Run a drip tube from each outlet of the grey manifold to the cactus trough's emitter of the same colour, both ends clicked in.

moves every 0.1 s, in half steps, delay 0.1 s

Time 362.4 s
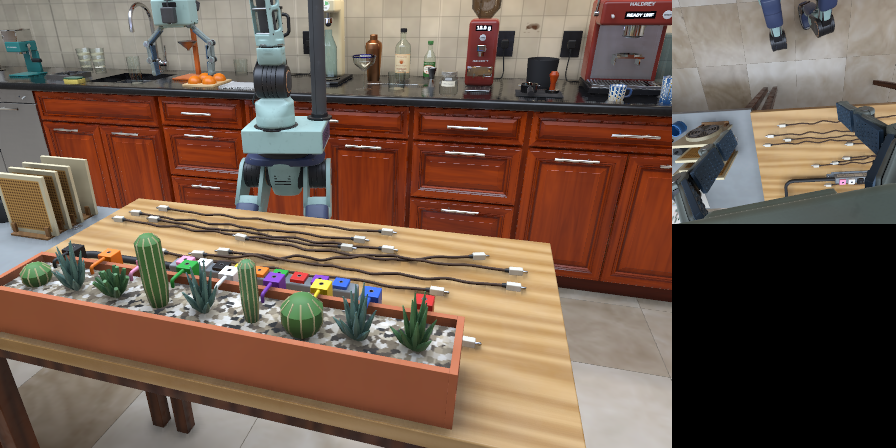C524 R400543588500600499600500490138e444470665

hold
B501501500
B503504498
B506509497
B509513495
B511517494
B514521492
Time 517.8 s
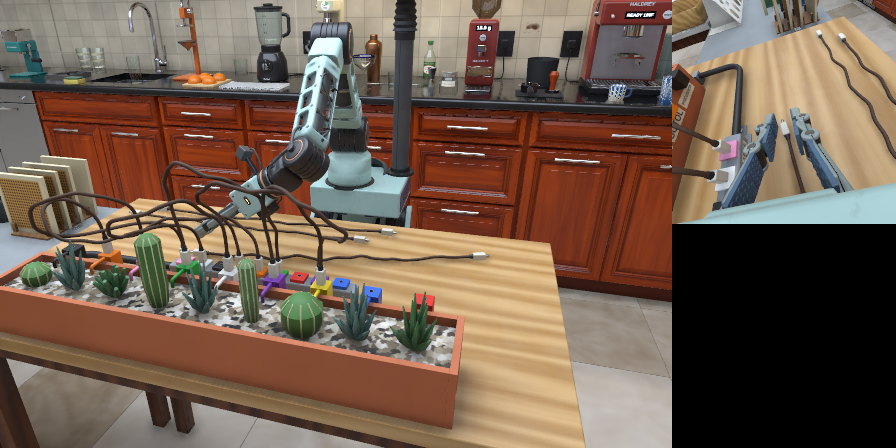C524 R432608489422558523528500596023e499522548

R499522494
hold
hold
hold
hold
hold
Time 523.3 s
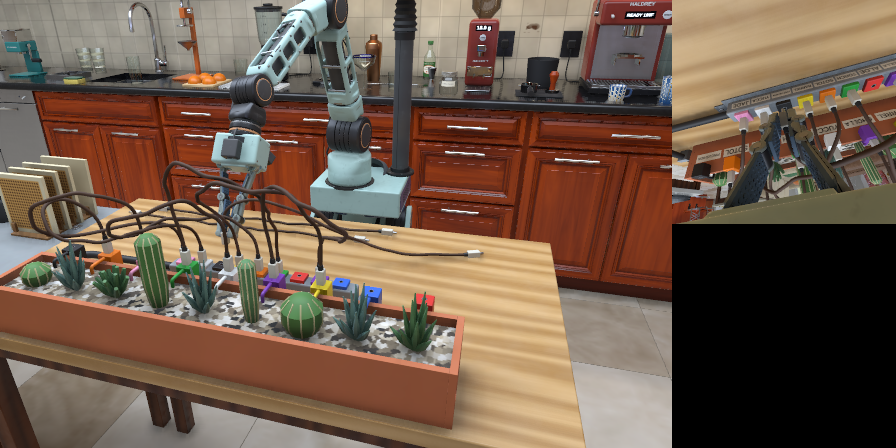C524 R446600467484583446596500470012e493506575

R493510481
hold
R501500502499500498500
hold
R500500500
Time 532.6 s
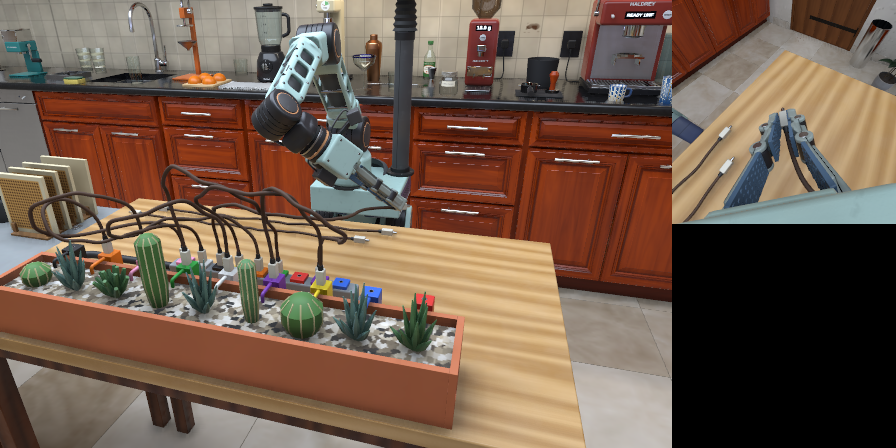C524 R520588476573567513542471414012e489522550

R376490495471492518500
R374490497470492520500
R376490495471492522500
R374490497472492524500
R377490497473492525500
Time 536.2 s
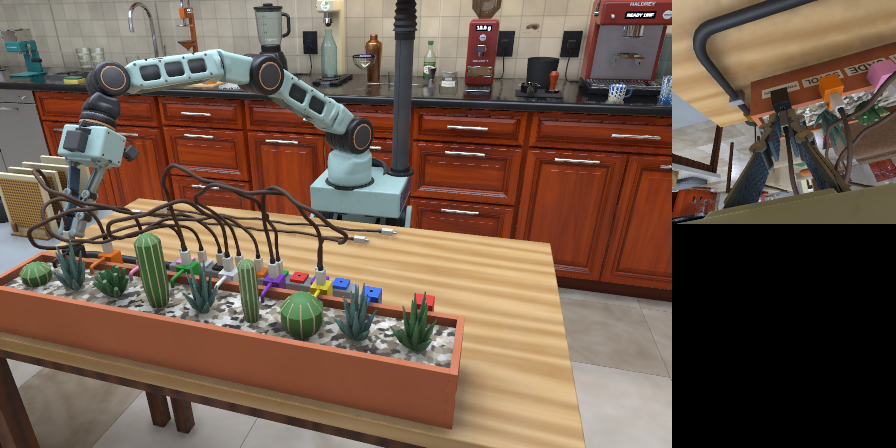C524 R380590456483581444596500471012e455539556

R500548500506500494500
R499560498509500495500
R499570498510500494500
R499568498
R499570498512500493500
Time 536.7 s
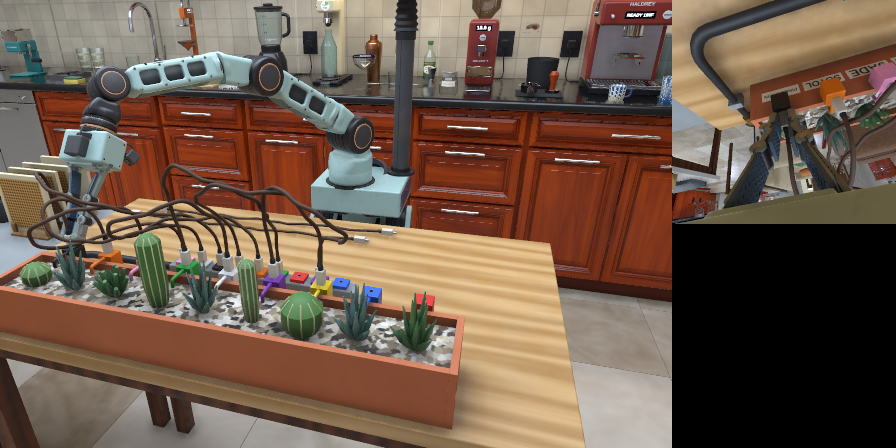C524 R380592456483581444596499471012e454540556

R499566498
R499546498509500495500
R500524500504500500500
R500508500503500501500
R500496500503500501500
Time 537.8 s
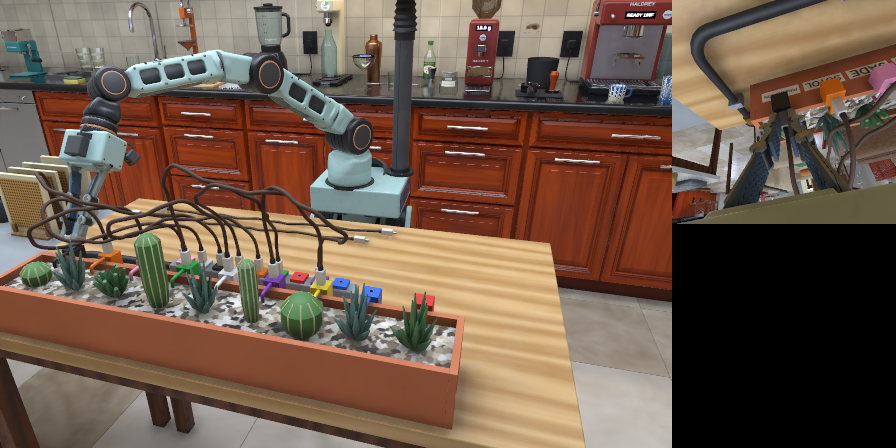C524 R380592456483581444596499471012e455538557

hold
hold
hold
hold
hold
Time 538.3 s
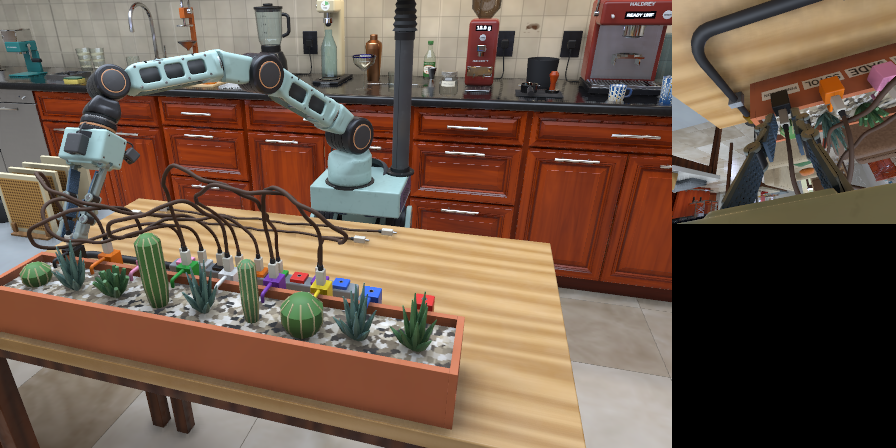C524 R380591456483581444596499471023e455538556

hold
R509484523
R520468549
R541456571500502500500
R558462577502504496500
R581466573508510486500
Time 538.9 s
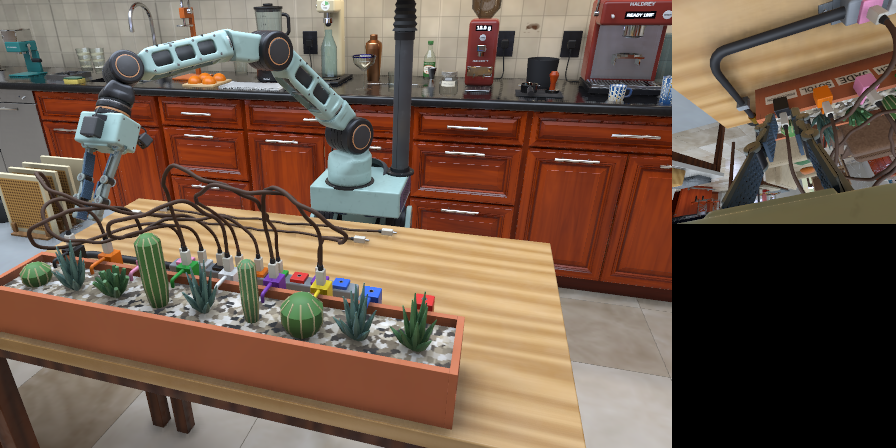C524 R388583469483581444595499469023e464521568

R595478562514518473500
R601492544519526465500
R601498535521530462500
R600506526523530461500
R600508522522528459500
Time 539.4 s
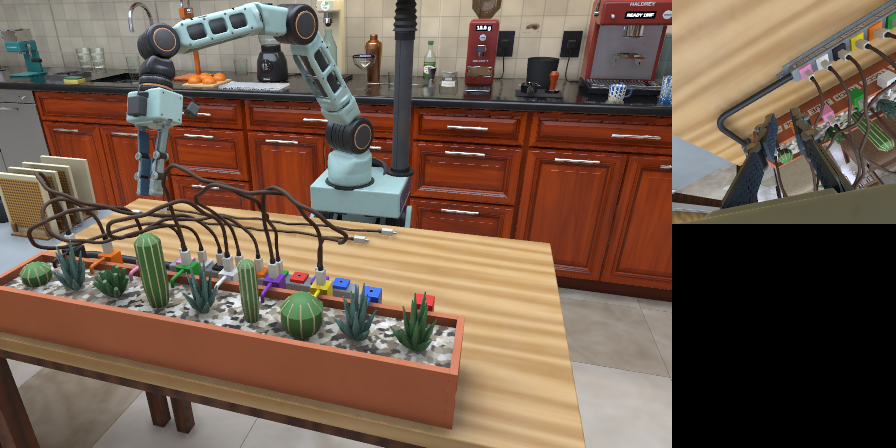C524 R411580481495591458584481449023e475512573

R598510520521528462500
R598510523521530462500
R600510522520530460500
R597510521520528460500
R598512520521528462500
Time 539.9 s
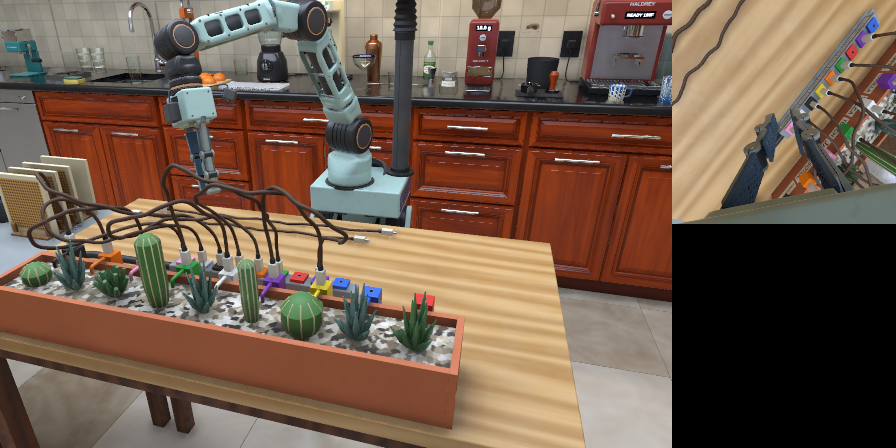C524 R438582488519595473557467425023e481510573

R600512522521528462500
R601510523520528460500
R598510523520528460500
R598512523521528462500
R598512523519530463500
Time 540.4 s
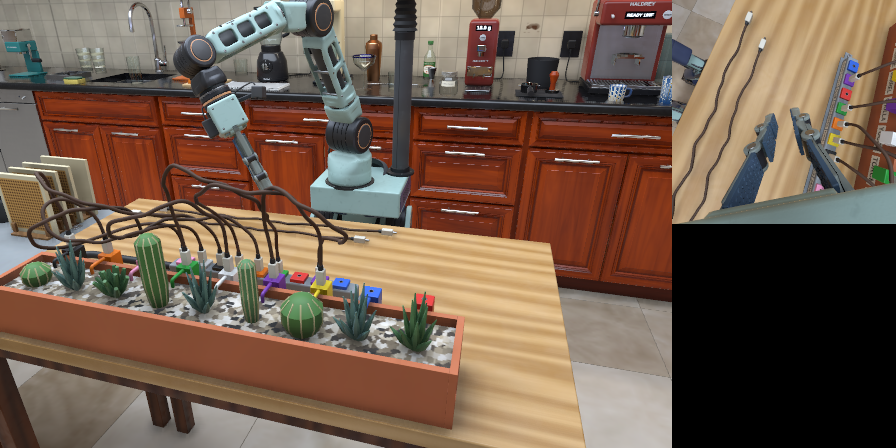C524 R464585494546587482523469407023e485508575

R599514524518530461500
R596518524518528461500
R592528521519528463500
R590538521519528463500
R580556517517524466500
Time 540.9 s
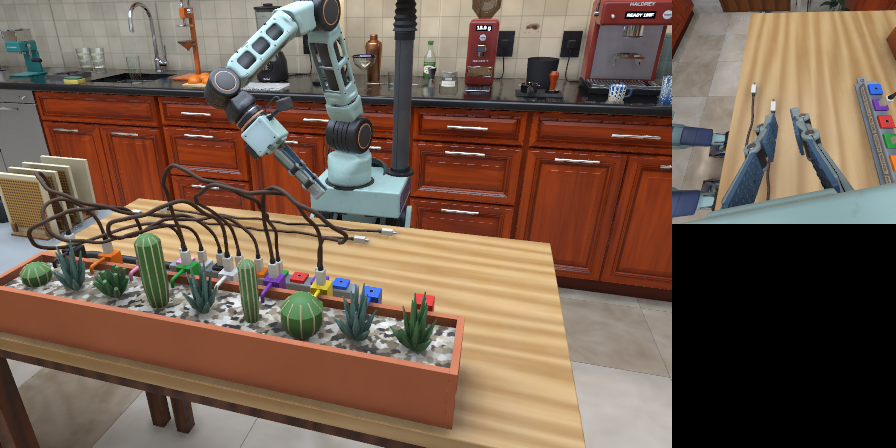C524 R493592502571568480484488402023e490505580

R570570511515522470500
R550572505511514479500
R531566500505506490500
R518556499
R511540498
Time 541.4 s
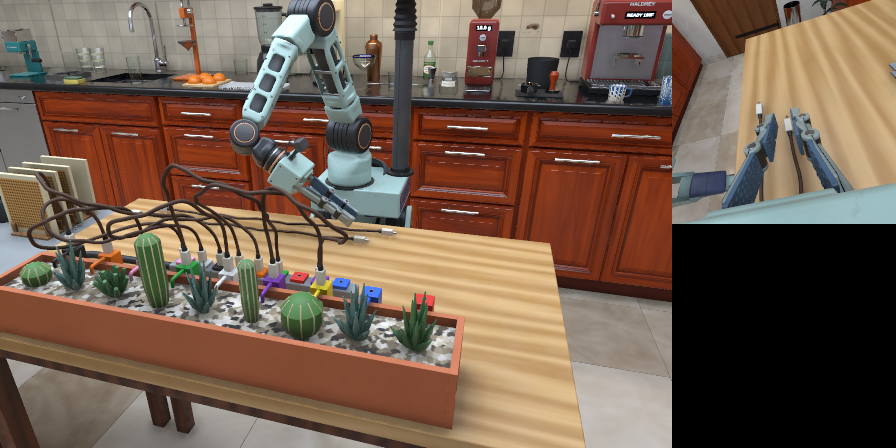C524 R505609504579557477472500404023e486508574

R503520498
hold
hold
hold
R506512499500502500500e508502493
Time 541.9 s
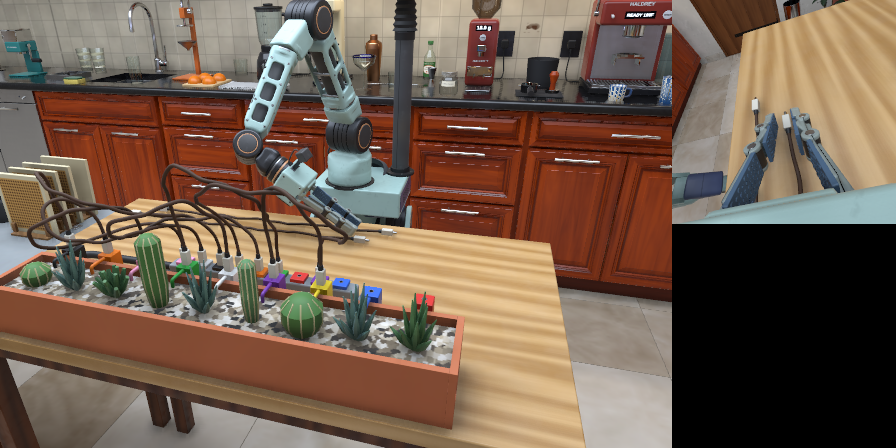C524 R506613503579558477472500404023e485510571

R514524496e505506485
R513528494500502500500
R503524498
R500514500
hold
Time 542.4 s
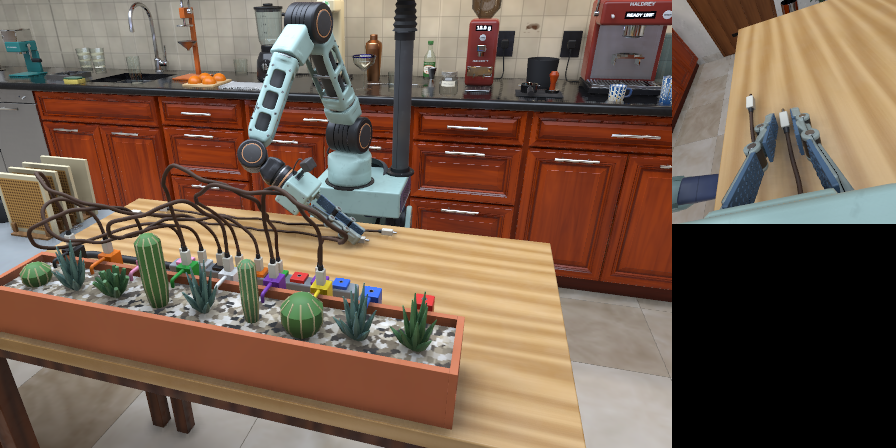C524 R508619503578557476471500404023e485512568

hold
R500502500501500502477
hold
hold
R501500502500500500500
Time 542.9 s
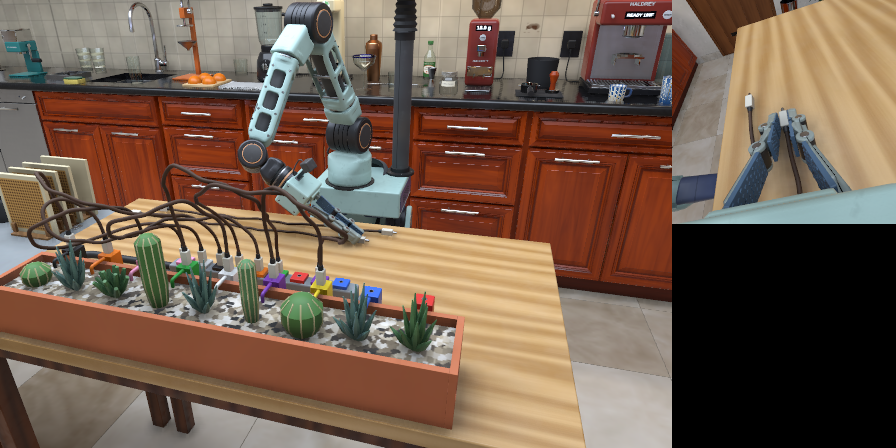C524 R508619503578558476471500404012e485512568

hold
hold
hold
hold
R499472494499498503500
R497442488495494508500
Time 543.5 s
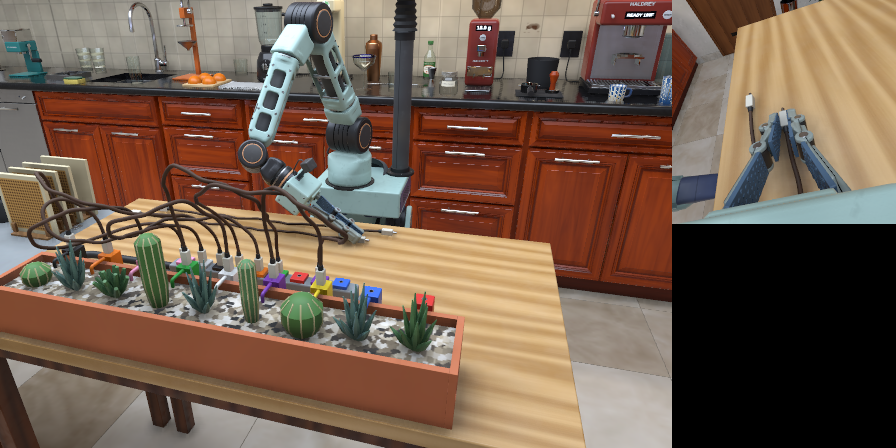C524 R508618503578558476471500404012e486511569

R498430480489484521500
R499434475484476531500
R499440471482470536500
R498448469481470537500
R496454463481470537500
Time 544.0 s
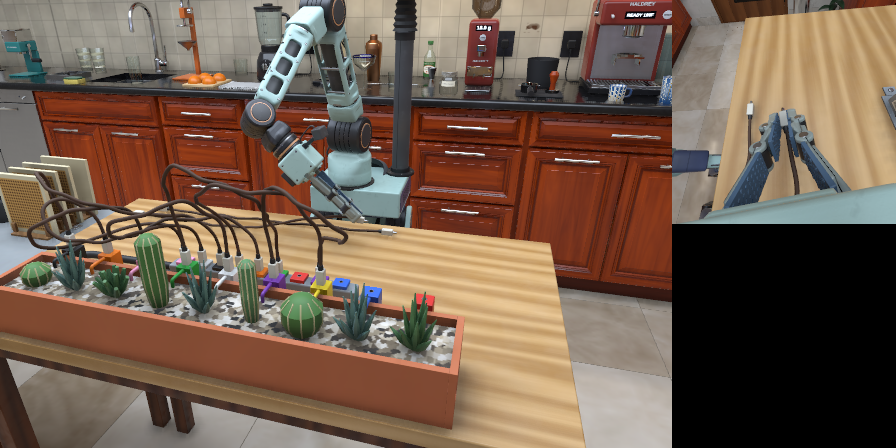C524 R508602497568571481489485402012e494506577

R496458458479470538500
R496464455480470540500
R497470453479470538500
R496480451481470537500
R494486452481470537500
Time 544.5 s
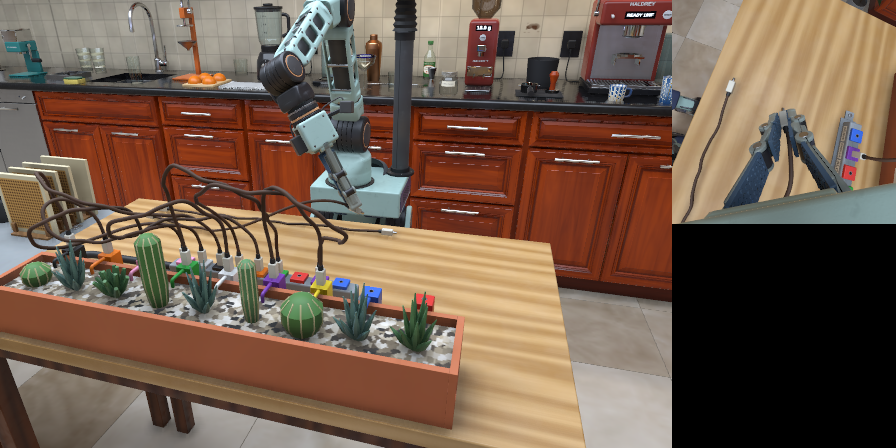C524 R507591484541589481529468410012e501504579

R496492451480468540500
R498496454479470538500
R498500454479470538500
R495502454480470540500
R496506455480470540500
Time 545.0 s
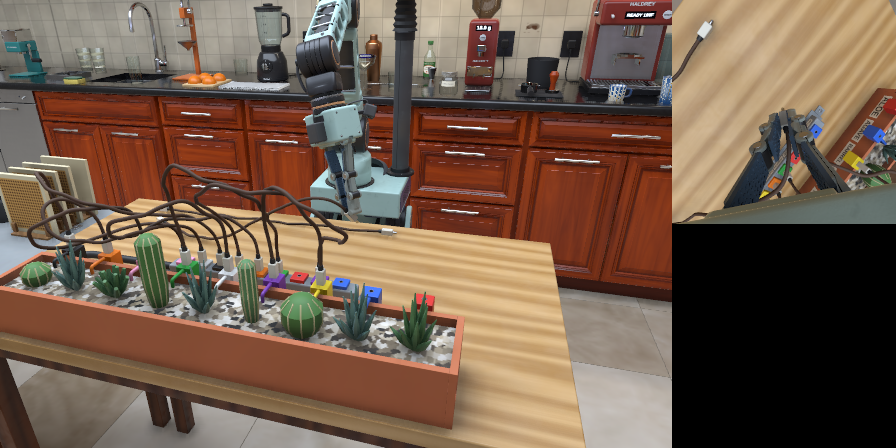C524 R506589471514595472565470431012e505504577

R496508455479470538500
R497508457479470538500
R496512458480470540500
R495516456480470540500
R494520455481472535500
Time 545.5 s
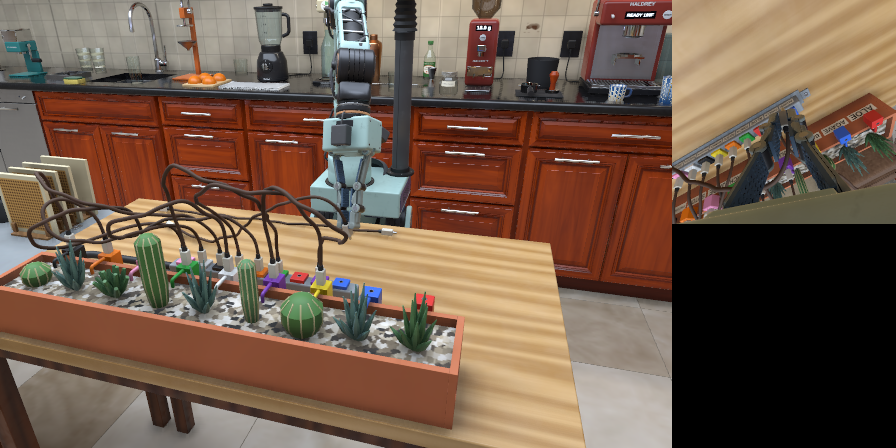C524 R506592459490588454590488457012e509505575

R489530446487478524500
R484538442492488514500
R485540453497496507500
R492532475
R496518489
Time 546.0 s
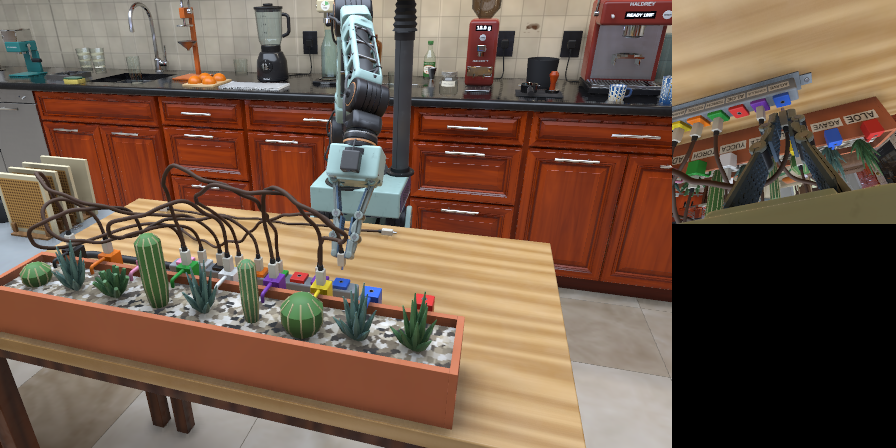C524 R503600446483582445596500471012e511509565

hold
hold
hold
hold
R500504500
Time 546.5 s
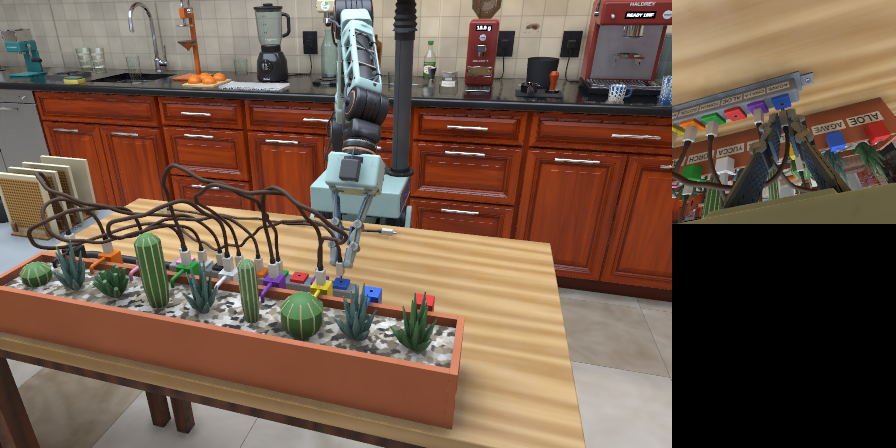C524 R503602445483582445596500471012e511510565

R500508500498500501500
R500512500
R500510500
R500508500
hold
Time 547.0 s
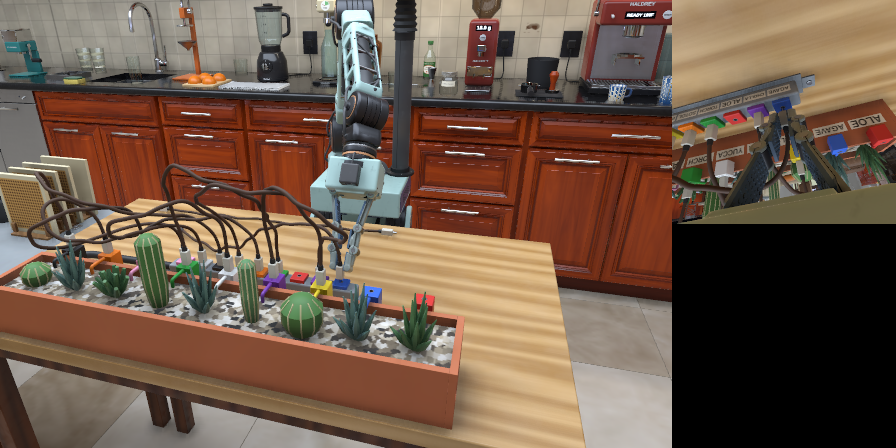C524 R503604445483581444596500471012e512510564

hold
R501516502504500500500
R501528502
R501544502507500500500
R498552501509500499500
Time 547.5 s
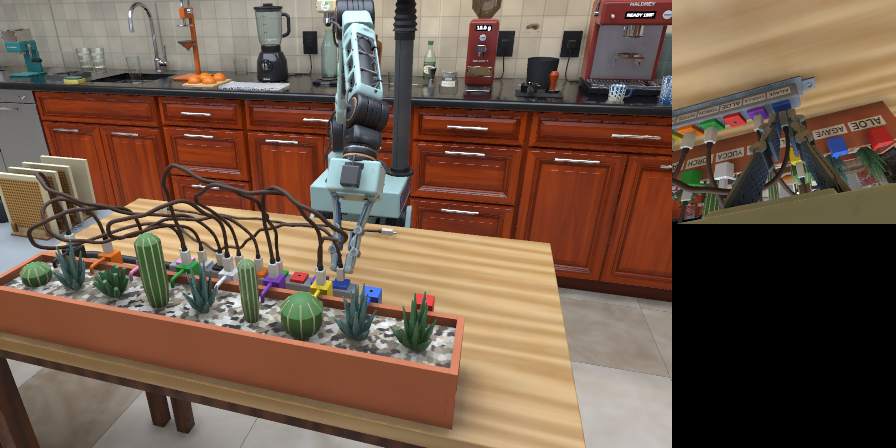C524 R503605446483581444596500471012e512510563

R498558501511500498500
R499556503513500499500
R499558503
R499554503
R498538501509500499500
R498520501504500500500
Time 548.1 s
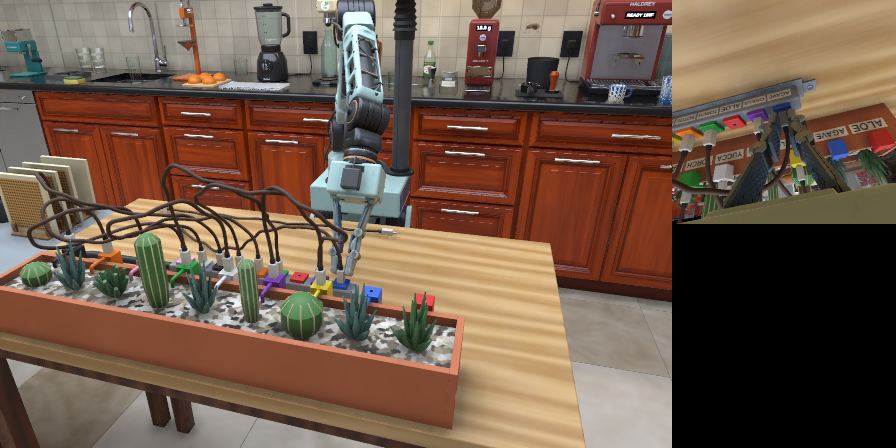C524 R503606445483581444596500471012e512511563

R499506498502500499500
R499498498
R499494498
hold
hold
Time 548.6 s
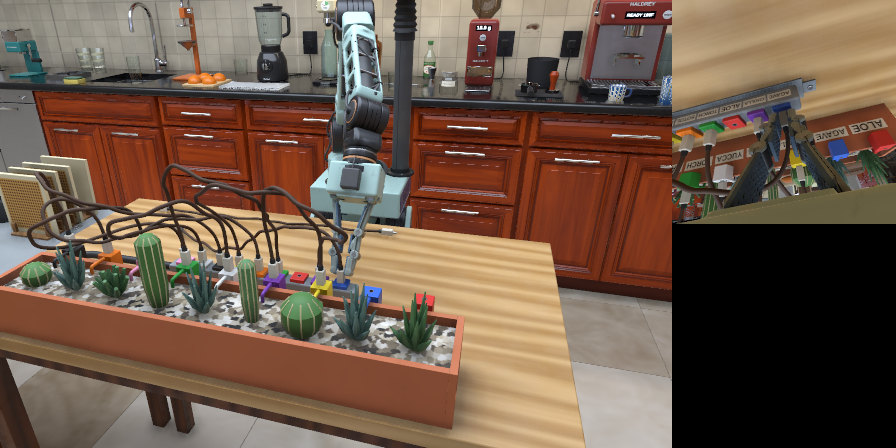C524 R503606445483582445596500471012e512511563

R500496500497500499511
hold
hold
hold
hold
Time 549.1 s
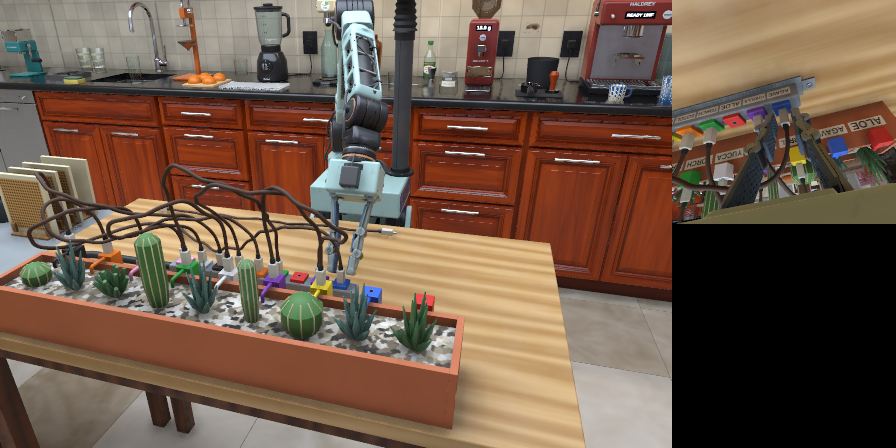C524 R503605445483581444596499471023e512510564

hold
hold
R504486526
R506472552501500502500
R488462577505498501500
R462468588514494503500
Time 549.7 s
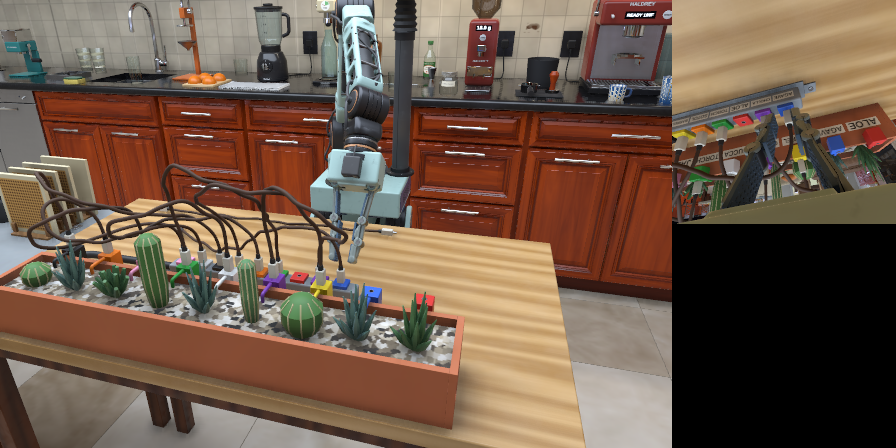C524 R503601455483582445596501472023e511506573

R436476583526488505500
R426488570540482508500
R420496557546478510500
R416498551547476509500
R411500549547476509500
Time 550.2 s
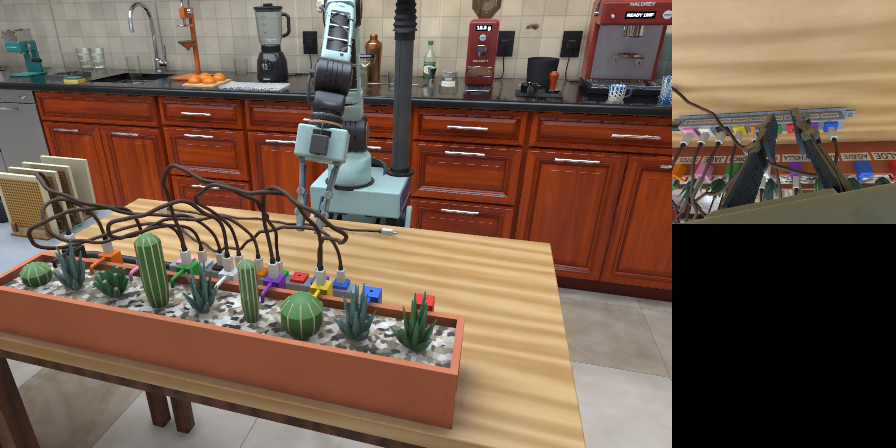C524 R483597473483594471598515491023e504504577

R412504548548476511500
R412502548548476511500
R414504547547478512500
R412504548547478512500
R417504548547476512500
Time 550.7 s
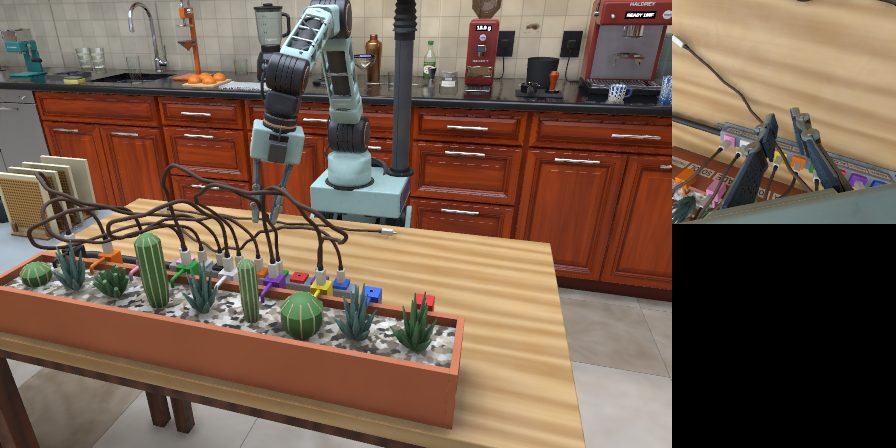C524 R459597486475596509595523522023e497511564

R417506548544476511500
R415506549547476512500
R415506549547478512500
R417506548547478512500
R418508550545478513500
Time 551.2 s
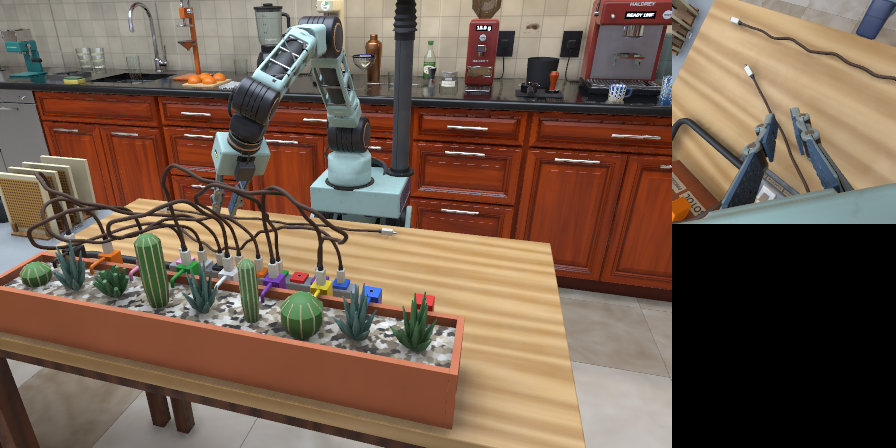C524 R435599499460582541585516551023e491521552

R418512550545476513500
R419520551544476511500
R423526551538480510500
R434536545527486507500
R447540536516490504500
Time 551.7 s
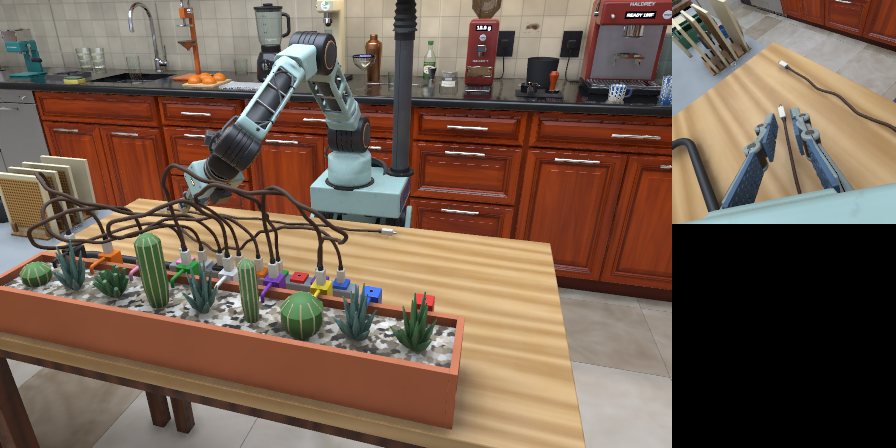C524 R416604511445561557573502568023e488527546

R464540526
R482532516501498502500
R494520506
hold
hold
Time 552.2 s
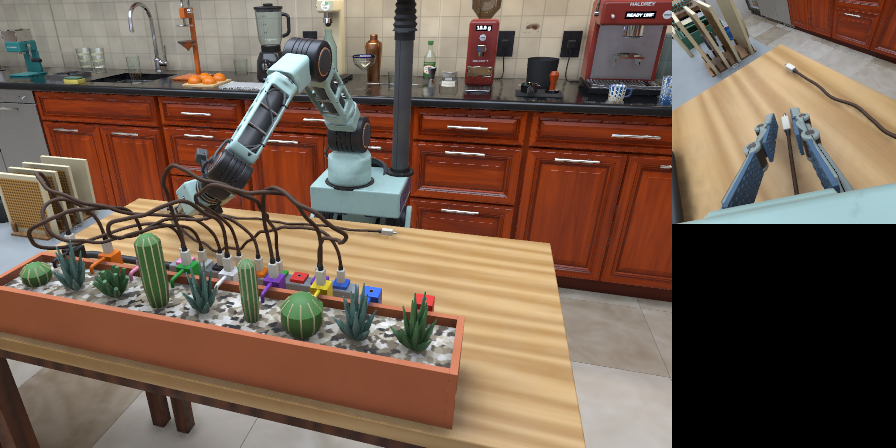C524 R409612516442557558571500571023e485530544

hold
R492516507
R486530511
R489532509499498498500
R497526502
R500516500
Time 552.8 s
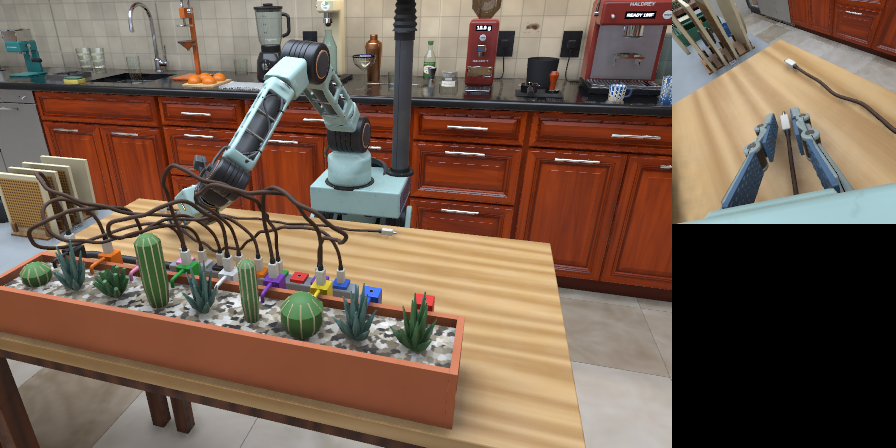C524 R407618518442558557570500571023e483531543

hold
hold
R500500500500500500490
R500500500500500500490
R500500500500500500479
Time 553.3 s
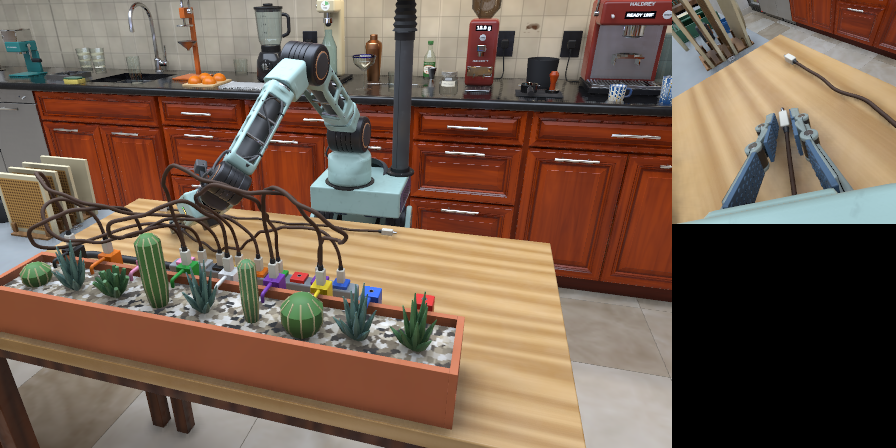C524 R407619518442558557570500571013e483532543

hold
hold
hold
hold
hold
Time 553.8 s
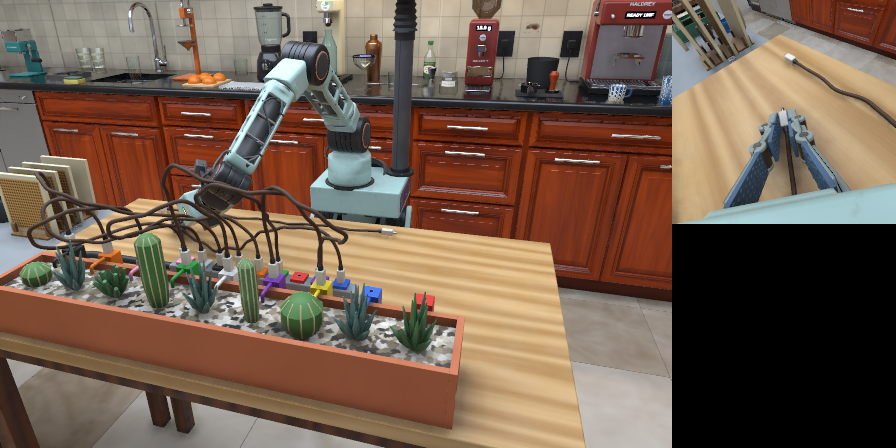C524 R407619518442558557570500571012e483532543

hold
hold
R504470495
R513440487497502499500
R531422470489506497500
R549422449482510497500
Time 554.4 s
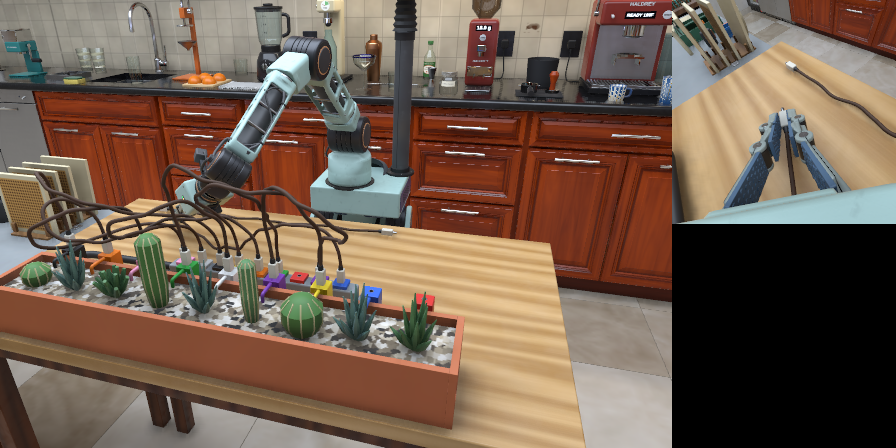C524 R410608514443560556571502570012e485527546

R565434433473514493500
R575450422464518491500
R580462416459522490500
R582472415459522490500
R582476415459522490500
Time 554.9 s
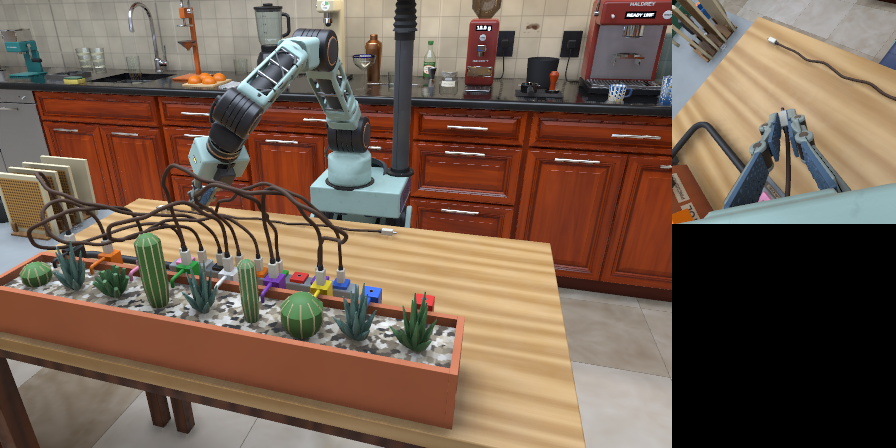C524 R429595496456579543582515556012e489525547

R584478414457522491500
R585478416456522489500
R584480419456522489500
R586480418454522490500
R587480420456522489500
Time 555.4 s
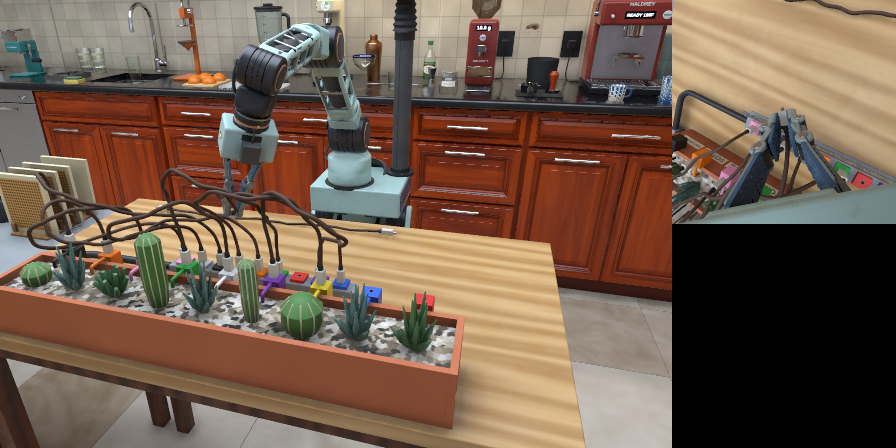C524 R452589474471594516593523529012e493524548

R587480420456522489500
R584484422457522491500
R588484421454522490500
R586484422456520489500
R586484422456520489500
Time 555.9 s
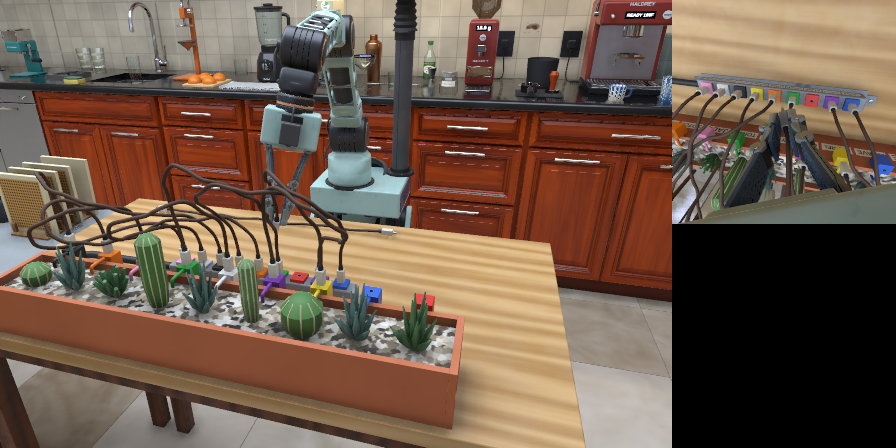C524 R479584450482596478598518497012e501518553

R588488421457522491500
R590490420454522490500
R587492420457520491500
R586494418464516494500
R581502418475512497500
